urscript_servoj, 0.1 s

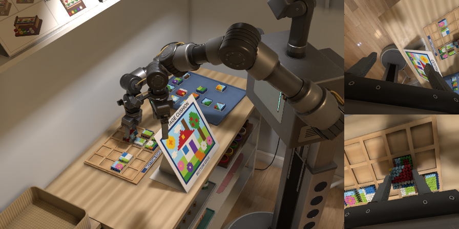R joints 64 43 -79 65 -70 -23 -27, 586 -445 77, 13 -13 -98, -72 -69 0, 49. L joints 136 -13 -139 83 -31 50 -166, 536 -20 435, 0 0 -100, 0 -100 0, 110. Torso joints 846. Base. Camera 786 1043 1330, -21 -76 -61, -96 29 -3
servoj([1.1132, 0.7419, -1.3836, 1.1289, -1.2216, -0.4097, -0.4728]) # right
rq_move(142) # right
servoj([2.3773, -0.2344, -2.4321, 1.4561, -0.5329, 0.8784, -2.8919]) # left
rq_move(0) # left
set_torso([0.846])
set_base([0.000, 0.000, 0.0000])

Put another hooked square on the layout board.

servoj([1.1404, 0.5917, -1.4257, 1.0137, -1.1500, -0.5319, -0.4665]) # right
rq_move(164) # right
set_base([0.000, 0.000, -0.0003])
